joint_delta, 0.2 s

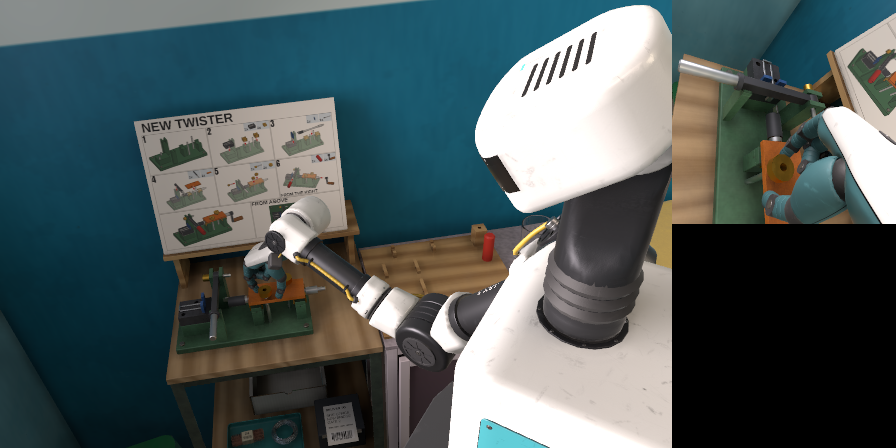R joints 33 7 79 14 -76 -12, 607 -257 112, 0 0 -100, 98 20 0, 22, tips 15 22 124, 15 74 126, 6 44 72, -10 41 65, -22 39 59. Torso joints 461. Base. Camera -39 363 911, 48 -65 -59, -83 -55 -7

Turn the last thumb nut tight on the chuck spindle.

R492517510519499495499t500500500i500497500m500500501r500499501l500500500 B500500500
